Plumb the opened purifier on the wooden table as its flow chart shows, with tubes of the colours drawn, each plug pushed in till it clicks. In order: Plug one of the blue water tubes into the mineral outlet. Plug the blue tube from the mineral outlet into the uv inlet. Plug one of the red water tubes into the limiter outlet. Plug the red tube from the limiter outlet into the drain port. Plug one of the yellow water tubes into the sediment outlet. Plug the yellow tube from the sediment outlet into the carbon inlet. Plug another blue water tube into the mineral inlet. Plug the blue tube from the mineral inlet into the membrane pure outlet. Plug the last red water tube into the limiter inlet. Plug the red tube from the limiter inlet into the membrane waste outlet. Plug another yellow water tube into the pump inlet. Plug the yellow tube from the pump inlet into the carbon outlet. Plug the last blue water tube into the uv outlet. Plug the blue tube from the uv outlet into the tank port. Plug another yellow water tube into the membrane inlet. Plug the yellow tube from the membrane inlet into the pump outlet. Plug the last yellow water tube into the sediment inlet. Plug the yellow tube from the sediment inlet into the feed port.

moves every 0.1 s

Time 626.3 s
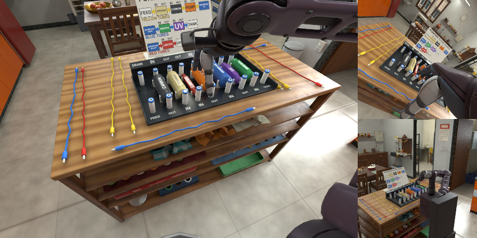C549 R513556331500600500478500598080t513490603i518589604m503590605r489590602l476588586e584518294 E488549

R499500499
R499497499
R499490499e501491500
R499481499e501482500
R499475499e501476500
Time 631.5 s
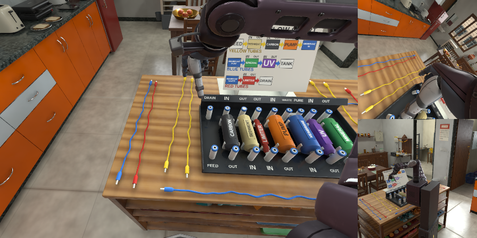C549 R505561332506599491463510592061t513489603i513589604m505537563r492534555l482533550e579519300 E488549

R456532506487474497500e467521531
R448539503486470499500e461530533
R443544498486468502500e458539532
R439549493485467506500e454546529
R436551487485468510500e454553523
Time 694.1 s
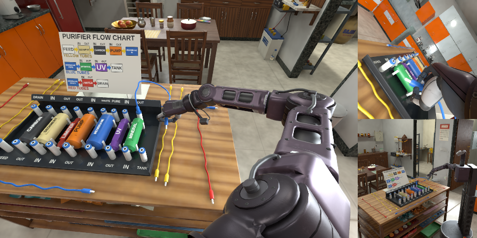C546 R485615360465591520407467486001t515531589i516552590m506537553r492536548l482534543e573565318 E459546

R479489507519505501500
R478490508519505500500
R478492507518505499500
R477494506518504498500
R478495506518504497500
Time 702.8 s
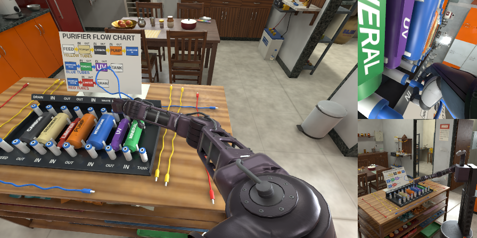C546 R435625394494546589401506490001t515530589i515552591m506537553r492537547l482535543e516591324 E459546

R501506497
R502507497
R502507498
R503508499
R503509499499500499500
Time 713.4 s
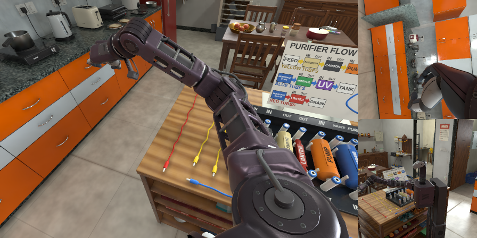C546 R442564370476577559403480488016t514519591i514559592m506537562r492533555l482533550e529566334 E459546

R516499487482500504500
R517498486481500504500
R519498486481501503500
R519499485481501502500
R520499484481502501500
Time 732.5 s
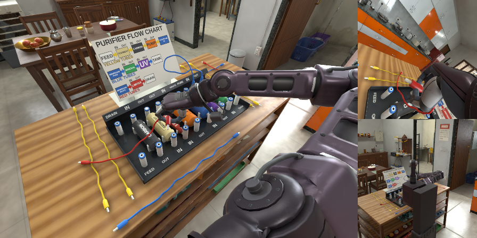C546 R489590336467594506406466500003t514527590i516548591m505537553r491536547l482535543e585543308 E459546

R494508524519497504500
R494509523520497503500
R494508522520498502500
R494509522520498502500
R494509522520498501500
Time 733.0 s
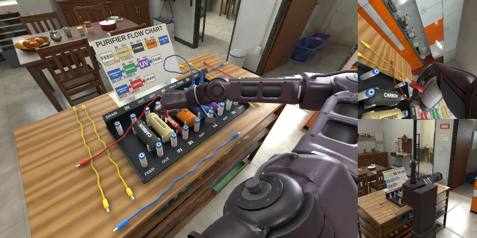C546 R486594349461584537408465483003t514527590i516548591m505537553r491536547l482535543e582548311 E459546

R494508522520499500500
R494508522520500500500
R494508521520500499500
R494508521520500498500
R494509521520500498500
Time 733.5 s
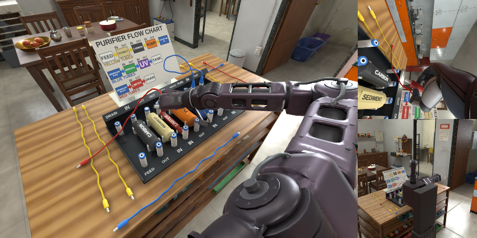C546 R483598362462567564408475471003t514527590i516548591m505537553r491536547l482535543e579554314 E459546

R494509522519500498500
R494510525518501497500
R493511529517501497500
R491514535513501498500
R490515539509501499500
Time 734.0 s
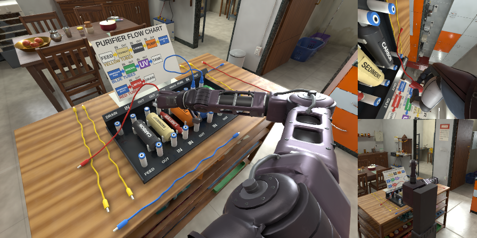C546 R480604378464549580407487466003t514527590i516548591m505537553r491536547l482535543e573565318 E459546

R490515537505501499500
R492513533
R494511530
R493514533
R491518537
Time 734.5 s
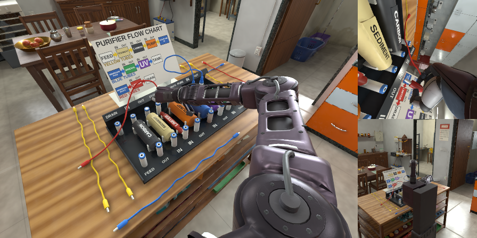C546 R476612397465547581407488466003t514527590i516548591m505537553r491536547l482535543e558561328 E459546

R489520536501500499500
R490519531
R492516523
R493513516
R495510510
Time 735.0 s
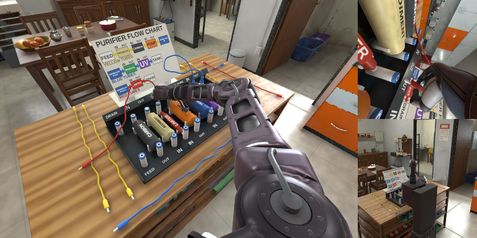C546 R472621410465546581407489466003t514527590i516548591m505537553r491536547l482535543e537566333 E459546

R497506505t505520488i504482488
R499502501
hold
R500499499
hold
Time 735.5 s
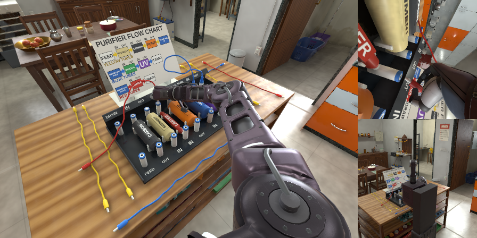C546 R471622411465546581406489466002t516527590i515548591m505537553r491536547l482535543e534568334 E459546

hold
hold
hold
hold
R501498498
hold
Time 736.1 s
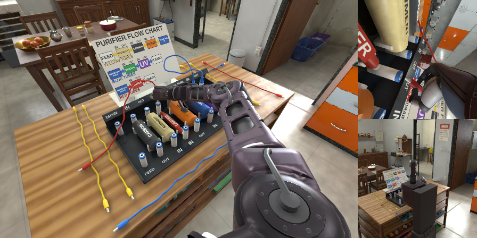C546 R471622411465546581406489466002t516527590i515548591m505537553r491536547l482535543e534568334 E459546

R501499498
R500499498
hold
hold
Rt501519488
hold
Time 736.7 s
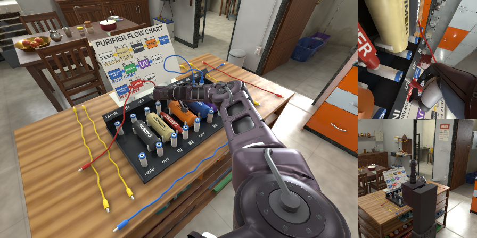C546 R471622411465546582406489466002t516527590i515548591m505537553r491536547l482535543e534568334 E459546

hold
hold
hold
hold
hold
R498502497503500498500
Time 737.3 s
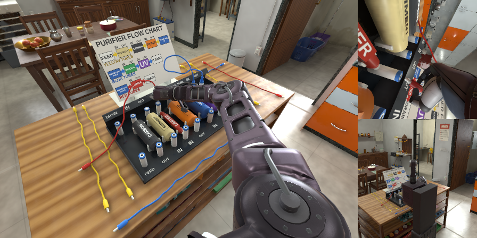C546 R471622411465546582406489466002t515528590i515548591m505537553r491536547l482535543e534568334 E459546

R497505496505500495500
R498506496504501496500
R499504497
R500503499
R499502500
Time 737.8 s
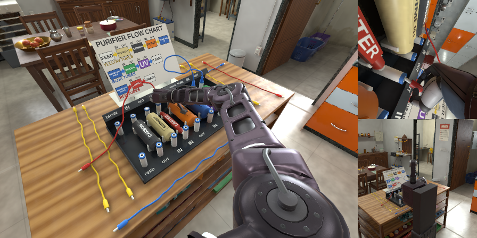C546 R471625411468544584406495467002t515528590i515548591m505537553r491536547l482535543e534570333 E459546

R499501500
R499501500
R500501499
R501501497500500499500
R501500495
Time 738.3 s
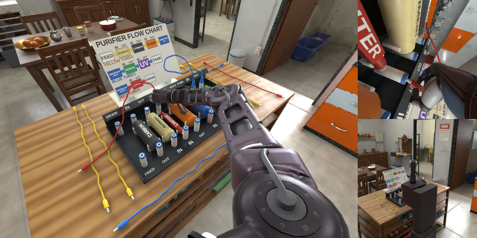C546 R471625411468544584406495467002t514528589i515548591m505537553r491536547l482535543e533571333 E459546

R502500495499500499500
R502501494
R502501494498500499500t503518490i504481486
R502501494
R503500495
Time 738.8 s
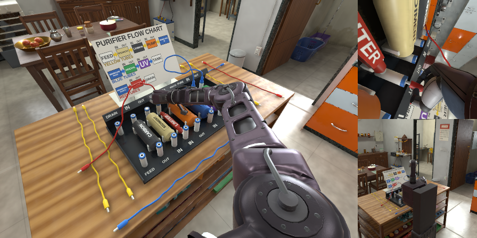C546 R471625409468546583406496467002t514528590i516548592m505537553r491536547l482535543e536569333 E459546

R502500495499500500500
hold
hold
Rt504521488i504479486
hold
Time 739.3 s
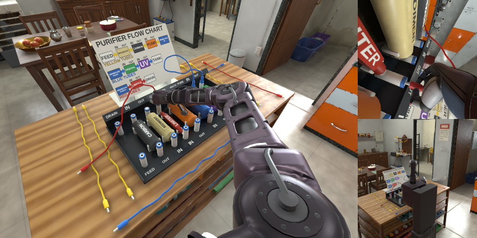C546 R471625408468547583406495467002t513528590i516548592m505537553r491536547l482535543e537569333 E459546

R502501498
R502503498
R502505497
R502506497
R502507498
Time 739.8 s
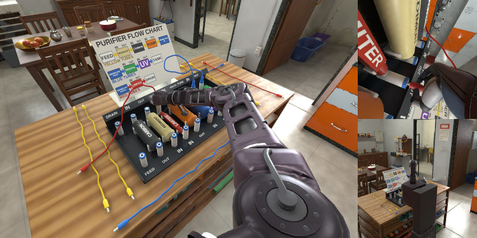C546 R472627408468547583406495467002t513528590i515549593m505537553r492536547l482535543e536570333 E459546

R502508498
R503509499
R503510500
R503510500
R503509500
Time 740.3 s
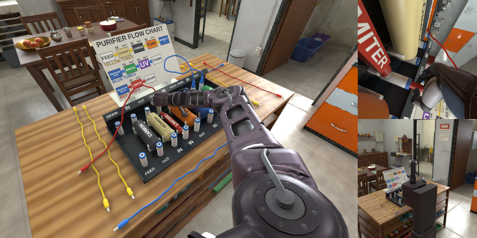C546 R472629409468546583406494467002t512529590i515549593m505537553r491536547l482535543e535572333 E459546

R502508500
hold
R502508499
hold
hold
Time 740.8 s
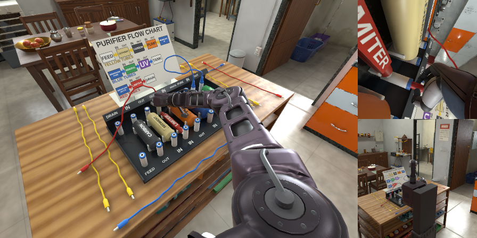C546 R472629409468546583406494467002t512529590i515549593m505537553r491536547l482535543e534572334 E459546

R501504499
R501500499
R500498498
R500497498t504515492i504483489
Rt501506498i501493497
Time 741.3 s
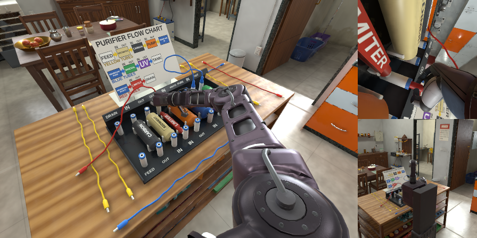C546 R472628408468547582406495467002t513528590i515549593m505537553r491536547l482535543e535571333 E459546

Rt499499500i500501500
Rt499497500i500503500
Rt499496499i500505499
Rt500491499i499511498m500499504r500500503l500498502
Rt501492500i499510498m500500505r500499503l501498503
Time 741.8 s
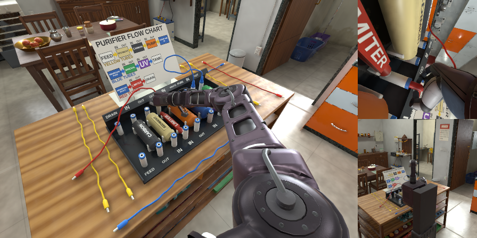C546 R472628408468547582406495467013t512521590i515557592m505537555r492536548l482534544e536571333 E459546

Rt501496500i499506499m500500505r500498506l500498505
Ri499500500m500500505r500499504l500499503
Rt501501500i500499500m500500504r500500503
Ri500499500r500500502l501500501
R501498496m500500502l501500501
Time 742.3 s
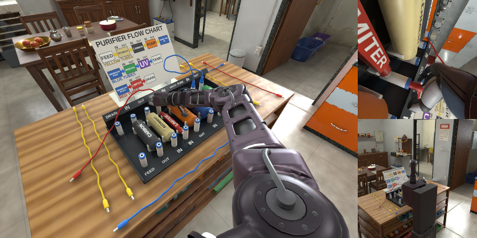C546 R472628408468547582406495467016t514519590i514560592m505537561r492534554l482533548e536571333 E459546

R503496491r500500502
R505493485l500500502
R507490479r500500501
R505484476
R501478476
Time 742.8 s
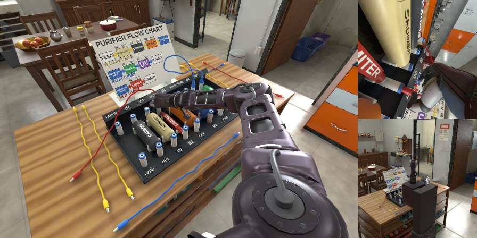C546 R474623400469547583406495467016t514519590i514560592m505537562r492534555l482533550e547568331 E459546

R493470478
R487463481
R483458483
R483459484
R486468487
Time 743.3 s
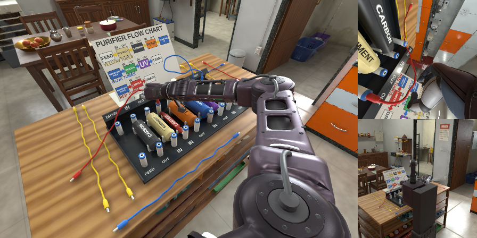C546 R467603391469547583406495467016t514519590i514560592m505537562r492534555l482533550e555562329 E459546

R491480492
R495490496
hold
hold
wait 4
R499500498
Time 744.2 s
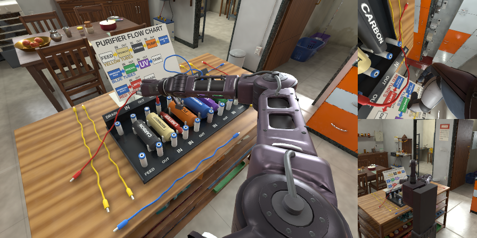C546 R466600390468547582406495467016t514519590i514560592m505537562r492534555l482533550e556559330 E459546

hold
hold
hold
R497500497498500500500
R493499495496500501500i500499500
R486498492492501502500t500501500
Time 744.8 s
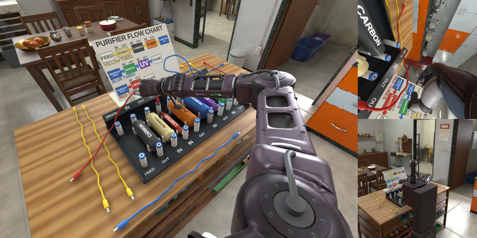C546 R464600389468550581406493467016t514519590i514559592m505537562r492534555l482533550e554559330 E459546

R481498488488502502500
R475498485484502503500
R473498483482502503500
R471498481481503503500
R472497480481504503500
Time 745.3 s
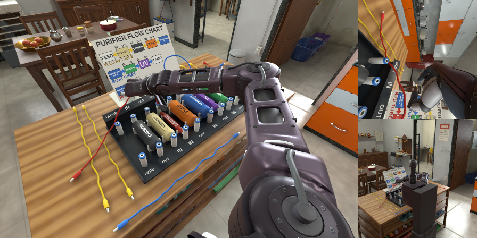C546 R451600381468571563405479476015t514520590i514559592m505537562r492534555l482533550e546555333 E459546

R472497479480504503500
R473498478481504502500
R473499477481504501500
R473498477481505501500
R474497476481505500500
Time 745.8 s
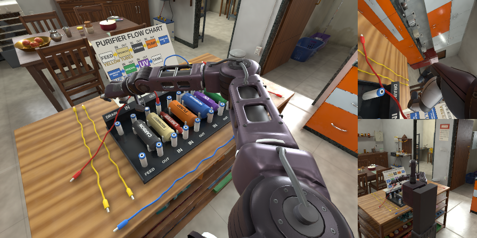C546 R437600369470588538405471493015t514520590i514559592m505537562r492534555l482533550e535554335 E459546

R475499475482506500500
R475498475482506500500
R475499475482507499500
R476499474482507499500e478496500
R476499472482507498500
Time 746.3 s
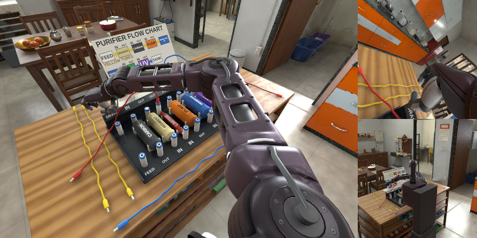C546 R424600355475596510405473514015t514520590i514559592m505537562r492534555l482533550e523553336 E459546

R476499472482508498500
R477500472483508497500
R478503471483508497500
R478507470483509497500
R479516471484509496500
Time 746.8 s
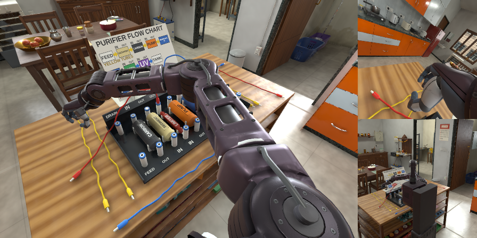C546 R413602340480596483407487535015t514520590i514559592m505537562r492534555l482533550e511554334 E459546

R480526472485509496500
R483537475487508496500e479516492
R486544478489507497500e480522491
R490546484493505498500e483524491
R494546489496504499500
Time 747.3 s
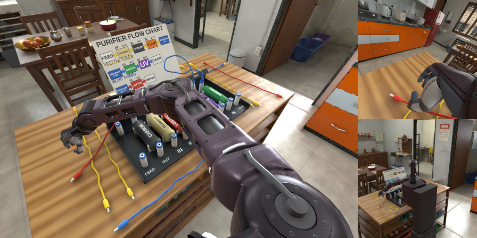C546 R405623329482592466412501547015t514520590i514559592m505537562r492534555l482533550e499564330 E459546

R497541493498502499500
R499537496
R499531498500500500500
R500524499
R500516499
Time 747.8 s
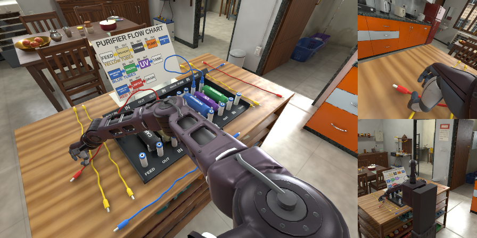C546 R405640328483592464412502548015t514520590i514559592m505537562r492534555l482533550e496575326 E459546

R500509499
R500504499
R500501499
hold
hold
R497505495498500501500
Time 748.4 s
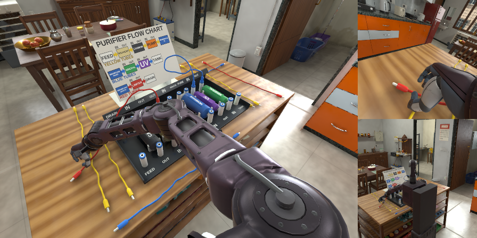C546 R405642328482592465412502548015t514520590i514559592m505537562r492534555l482533550e495577325 E459546

R494510490496499502500
R492515486494498503500
R491517486493497504500
R493518487495498503500
R495515490497499502500
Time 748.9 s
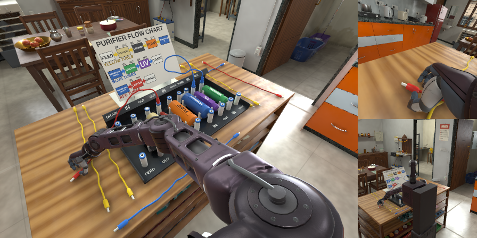C546 R401649322480587455411502545015t514520590i514559592m505537562r492534555l482533550e492586319 E459546

R497510494
R499507496
hold
R500502498
Rt501504500i501495500
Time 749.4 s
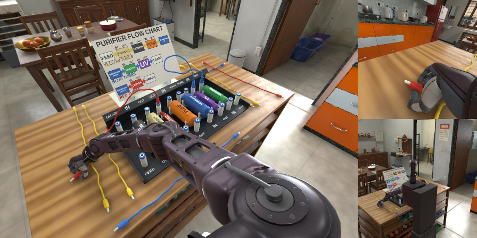C546 R400652321479586454411502545015t514520590i514559592m505537561r492534555l482533550e490589317 E459546

hold
Rt500504500i500495500
Ri500495500
Rt500502500i501495500
Rt500502500i501495500
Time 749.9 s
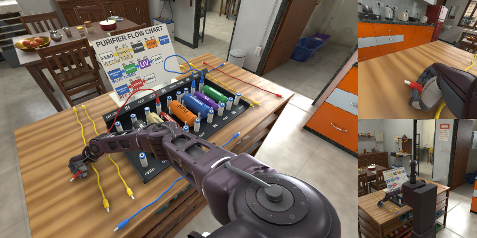C546 R400652321479586454411502545006t514525590i515552592m505537561r492534555l482533550e490589316 E459546

Rt500503500
Rt500499500i500499499
Rt501507497i501492496m499500500r500500499l500500499
Rt502515492i503485490m500500498r500500498l501500498
Rt502520489i504481487m500500497
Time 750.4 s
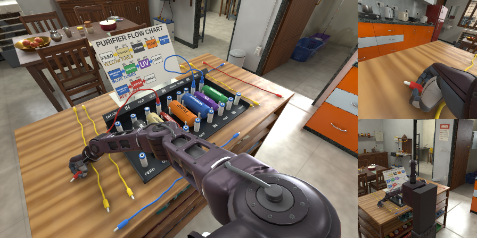C546 R400652321479586454411502545003t515527590i515548591m505536560r492534554l482533549e490589316 E459546

R500498498r500500498l501500498
R500493498t503519489i504482488m500500497r500500498l501500498
R501486500r500500498
R502481502t503520489m500500497r500500498l500500498e506484512
R502479503r500500498l500500498
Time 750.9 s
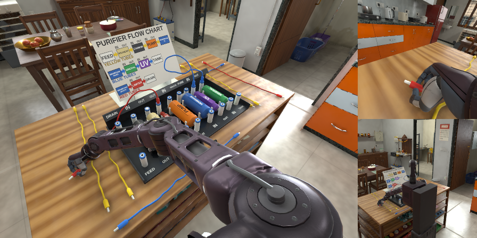C546 R401648321479586454411502545002t515528590i515548591m505537556r492534551l483533546e492585319 E459546

R502482503
R501489501i504481487m500501498r500500498l500501498
hold
hold
Rr500501498l500501499
